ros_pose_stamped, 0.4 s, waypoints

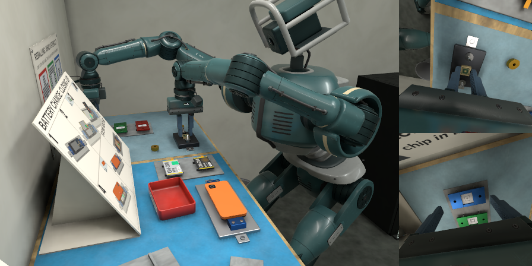R 545 -428 54, -1 0 -100, -27 -96 0, 110. L 307 -199 35, 1 -1 -100, 96 -26 1, 23. Base. Camera 755 670 442, -46 -80 -39, -86 50 -1
right_pose: {position: {x: 0.5447, y: -0.4281, z: 0.0542}, orientation: {x: -0.990, y: 0.138, z: 0.004, w: 0.001}}
right_gripper: {position: 0.1100}
left_pose: {position: {x: 0.3070, y: -0.1992, z: 0.0355}, orientation: {x: 0.795, y: 0.607, z: 0.001, w: 0.006}}
left_gripper: {position: 0.0232}
base: {forward: 0.0000, left: 0.0000, turn_left: 0.000}

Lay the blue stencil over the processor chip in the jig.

right_pose: {position: {x: 0.5435, y: -0.4312, z: 0.0452}, orientation: {x: -0.990, y: 0.138, z: 0.001, w: -0.001}}
right_gripper: {position: 0.1050}
left_pose: {position: {x: 0.3066, y: -0.1977, z: 0.0536}, orientation: {x: 0.797, y: 0.603, z: 0.001, w: 0.005}}
left_gripper: {position: 0.0633}
base: {forward: -0.0002, left: 0.0002, turn_left: 0.000}
